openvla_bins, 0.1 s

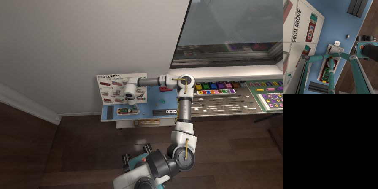R -77 121 1033, 1 50 87, -15 86 -49, 7, tips 0 -9 199, 10 3 199, -7 8 199. Base. Head -22 60. Camera 1012, 0 -49 -87

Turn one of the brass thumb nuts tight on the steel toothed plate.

128 128 128 128 131 133 0 128 129 127 127 127 127 129 127 127 128 128 128 128 128
